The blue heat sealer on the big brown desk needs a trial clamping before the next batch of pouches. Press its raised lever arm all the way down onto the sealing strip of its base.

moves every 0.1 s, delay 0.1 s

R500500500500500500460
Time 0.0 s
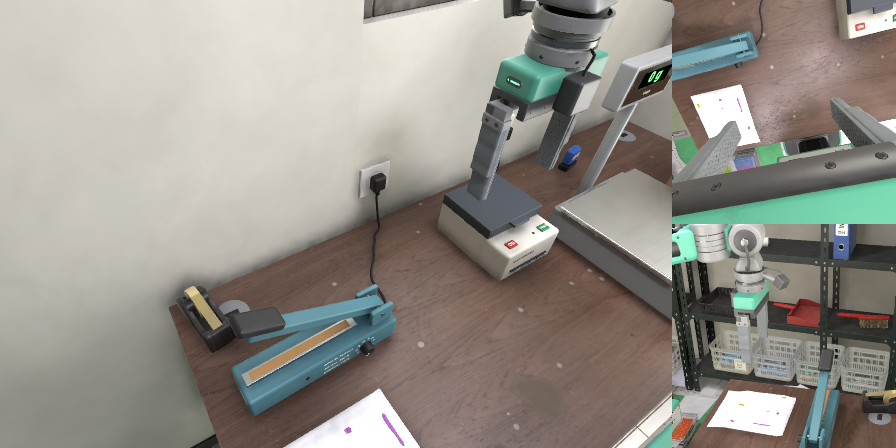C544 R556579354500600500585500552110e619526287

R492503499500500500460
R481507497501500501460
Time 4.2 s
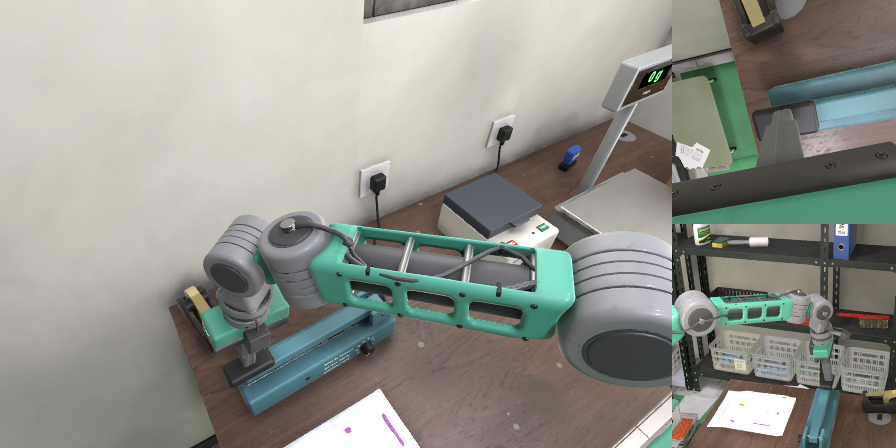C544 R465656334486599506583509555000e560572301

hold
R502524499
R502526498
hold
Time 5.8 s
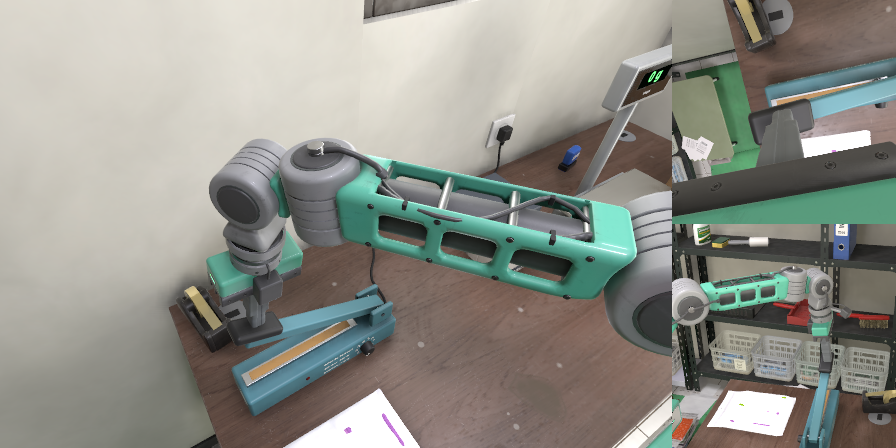C544 R471632338487599505583509555000e567561301

R508469505500500500540
R511459501501500500540
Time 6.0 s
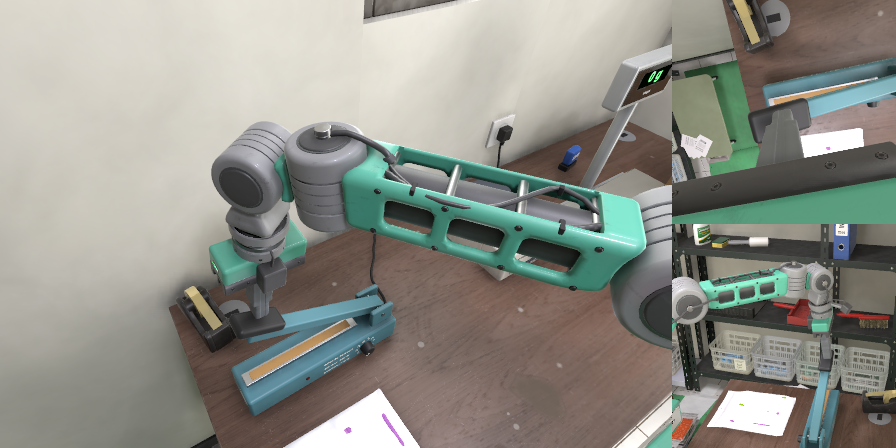C544 R473628339487599505583508555000e568560301

R515453498500500500540
R519459494500500500540
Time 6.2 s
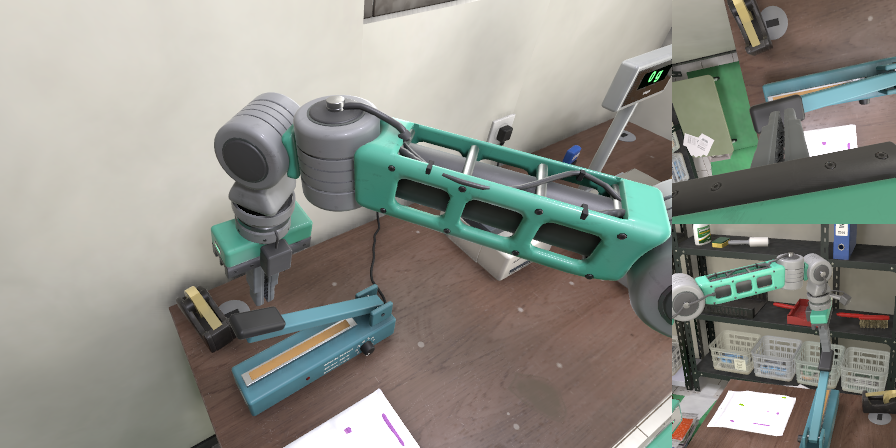C544 R475619339487599505583508555009e570557301

R520469494500500500540
R514482495500500499540
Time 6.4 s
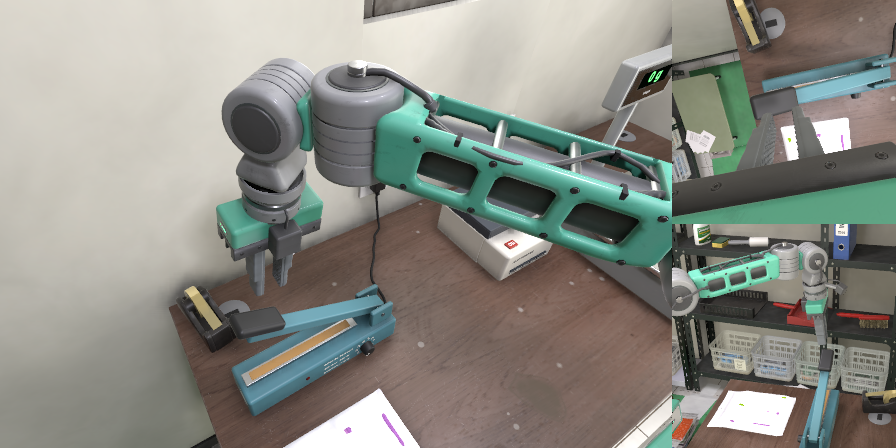C544 R479611338486599505583508555027e573552300

R505493498500500499540
R500501500500500499540
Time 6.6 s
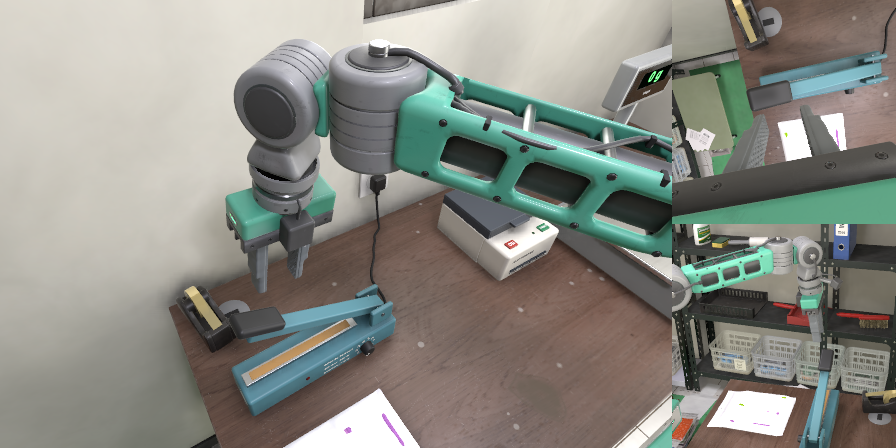C544 R481608337487599505583508555045e576549299

R500501500500500500540
R501499500500500500540
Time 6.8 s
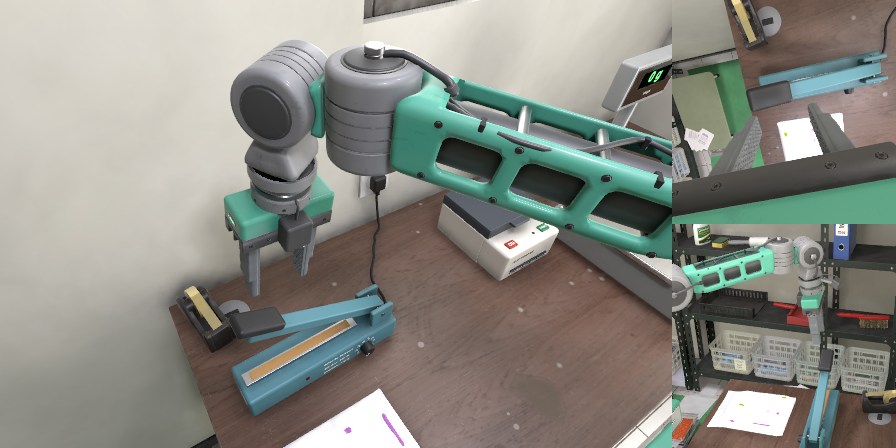C544 R481608337487599505583508555068e576549299

R500500501500500500540
R500500501500500500533
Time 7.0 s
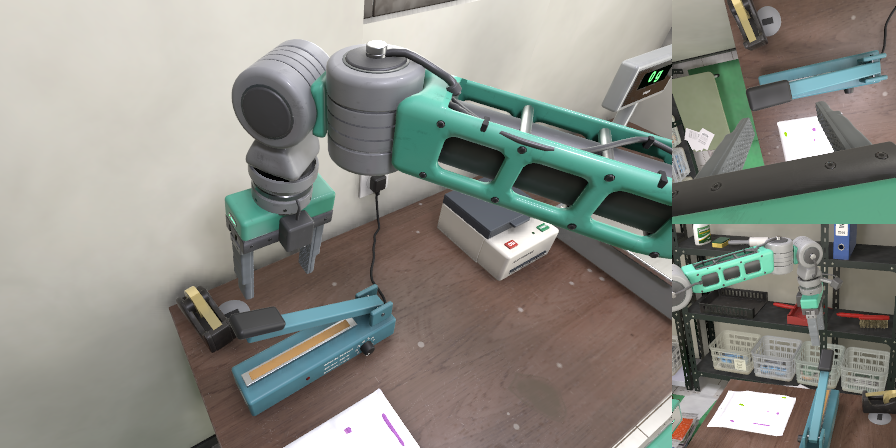C544 R481608337487599505583508555086e576549299

R500500500
hold
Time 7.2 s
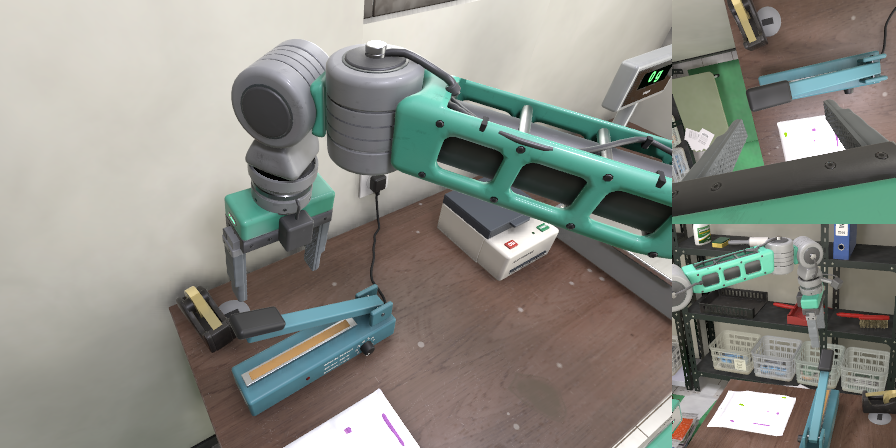C544 R481608337487599505583508555104e576549299

hold
hold
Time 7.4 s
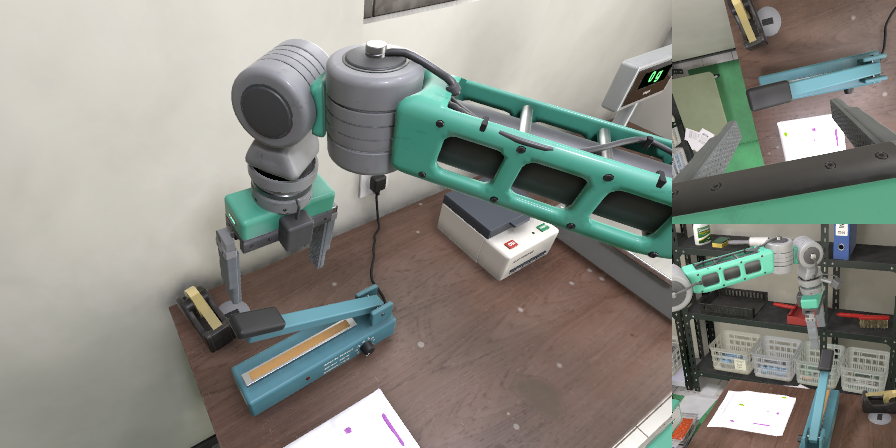C544 R481608337487599505583508555110e576549299

hold
hold
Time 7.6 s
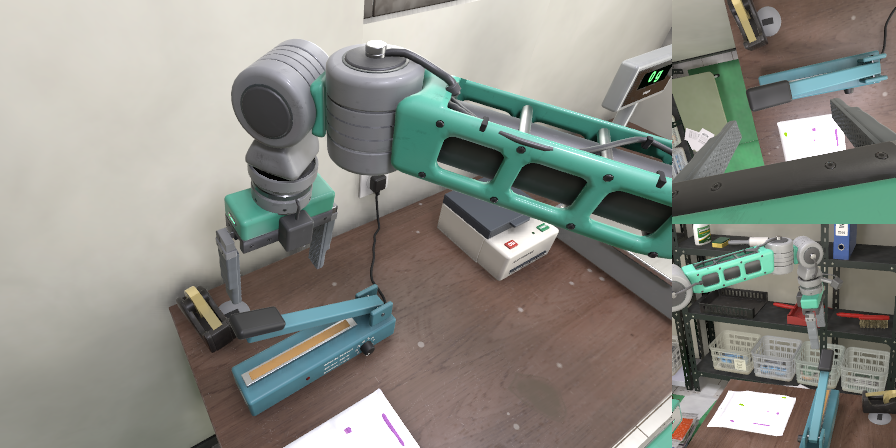C544 R481608337487599505583508555110e576549299

hold
hold
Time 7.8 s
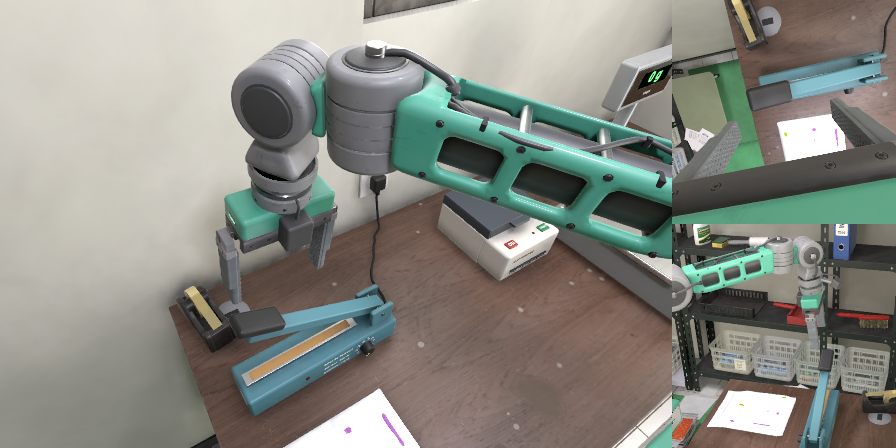C544 R481608337487599505583508555110e576549299

hold
hold
